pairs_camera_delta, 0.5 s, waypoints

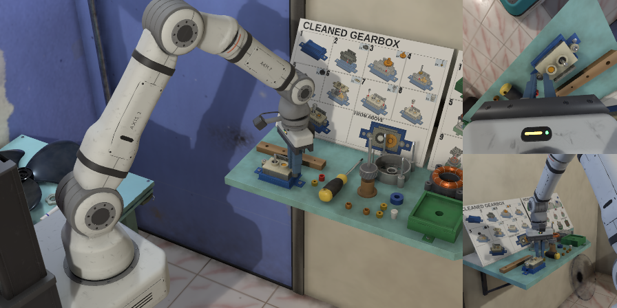R 155 29 1772, 5 82 58, -34 -53 78, 13. Camera 1108, -5 -81 -58

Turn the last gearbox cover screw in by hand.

position x=+0 y=+0 z=+0 rotation rx=+0.4 ry=+4.7 rz=+3.5 grip=-13
